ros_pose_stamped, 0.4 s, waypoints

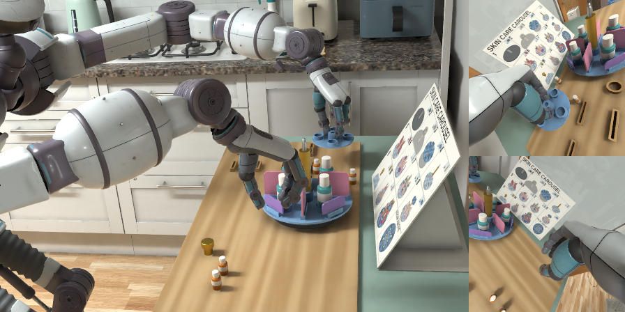R 806 -291 212, 0 0 -100, 95 31 0, 28, tips 22 34 153, 34 82 154, 9 82 154. L 905 263 109, 2 -1 -100, -73 68 -2, 9, tips 21 -36 153, 24 -76 155, 9 -56 78. Base. Camera 963 -1377 821, -18 89 -42, 98 16 -8
right_pose: {position: {x: 0.8062, y: -0.2912, z: 0.2116}, orientation: {x: -0.586, y: -0.810, z: -0.001, w: 0.002}}
right_gripper: {position: 0.0278}
right_thumb: {thumb_x: 0.0215, thumb_y: 0.0338, thumb_z: 0.1534}
right_index: {index_x: 0.0339, index_y: 0.0816, index_z: 0.1544}
right_middle: {middle_x: 0.0090, middle_y: 0.0823, middle_z: 0.1541}
left_pose: {position: {x: 0.9047, y: 0.2632, z: 0.1088}, orientation: {x: -0.399, y: 0.917, z: -0.010, w: 0.006}}
left_gripper: {position: 0.0095}
left_thumb: {thumb_x: 0.0212, thumb_y: -0.0361, thumb_z: 0.1530}
left_index: {index_x: 0.0239, index_y: -0.0761, index_z: 0.1549}
left_middle: {middle_x: 0.0088, middle_y: -0.0558, middle_z: 0.0784}
base: {forward: 0.0000, left: 0.0000, turn_left: 0.000}

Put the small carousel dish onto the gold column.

right_pose: {position: {x: 0.8061, y: -0.2915, z: 0.2114}, orientation: {x: -0.586, y: -0.810, z: -0.002, w: 0.000}}
right_gripper: {position: 0.0283}
right_thumb: {thumb_x: 0.0215, thumb_y: 0.0327, thumb_z: 0.1534}
right_middle: {middle_x: 0.0090, middle_y: 0.0825, middle_z: 0.1541}
left_pose: {position: {x: 0.8868, y: 0.1887, z: 0.1769}, orientation: {x: -0.403, y: 0.915, z: -0.008, w: 0.005}}
left_gripper: {position: 0.0000}
left_thumb: {thumb_x: 0.0242, thumb_y: -0.0491, thumb_z: 0.1500}
left_index: {index_x: 0.0254, index_y: -0.0629, index_z: 0.1512}
left_middle: {middle_x: 0.0088, middle_y: -0.0559, middle_z: 0.0785}
base: {forward: -0.0001, left: -0.0005, turn_left: 0.000}
